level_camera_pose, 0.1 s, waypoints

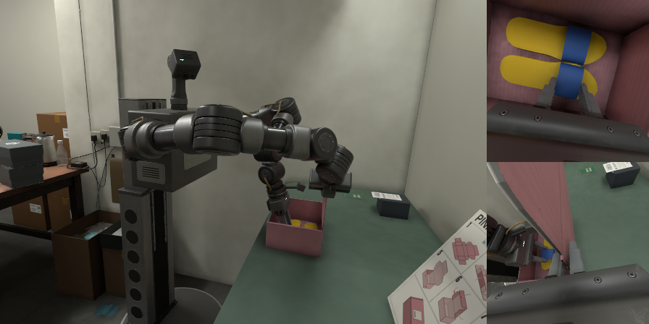R 268 289 849, 18 62 77, 97 0 -24, 8. L 172 458 944, 32 94 -10, -33 1 -95, 39. Base. Camera 493, 1 23 97, 100 -3 0
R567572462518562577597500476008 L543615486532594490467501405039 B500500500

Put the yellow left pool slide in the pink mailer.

R567573462518562576597500477006 L543615486530595490467501406079
